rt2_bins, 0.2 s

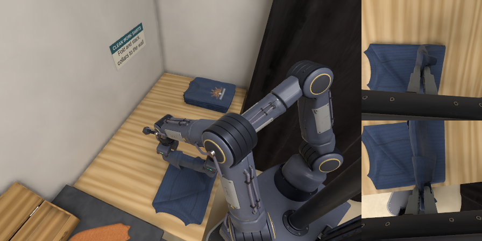R 326 118 243, 24 -2 -97, 49 -86 14, 8. L 491 213 243, 19 -5 -98, 49 -86 14, 5. Base. Camera 49 438 980, 55 -38 -74, -61 -79 -5

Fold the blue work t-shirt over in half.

0 134 131 127 128 128 128 245 134 131 128 128 128 128 255 122 125 128
